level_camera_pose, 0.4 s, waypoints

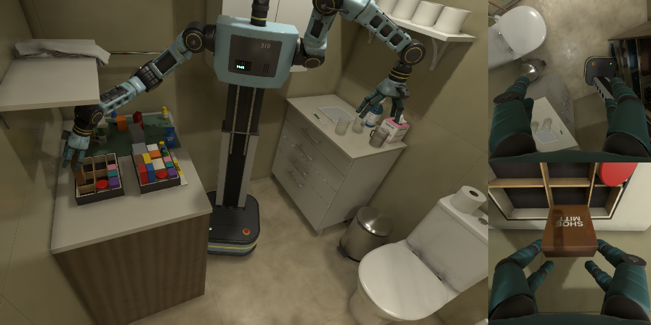R -577 709 762, -43 88 -22, 44 0 -90, 68, tips 19 -42 131, 19 42 131, -19 32 131, -19 -33 131. L 548 404 836, 0 100 0, -100 0 0, 112, tips 19 66 131, 19 -66 131, -19 -66 131, -19 66 131. Base. Camera 863, 8 64 77, 99 -13 0
R356677440457588478544500410068t500500500i500500500m500500500r500500500 L637601459500600500400500500112t500500500i500500500m500500500r500500500 B500500500

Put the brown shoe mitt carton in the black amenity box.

R355683441458588478544499410053t500503500i500494500m500505500r500495500
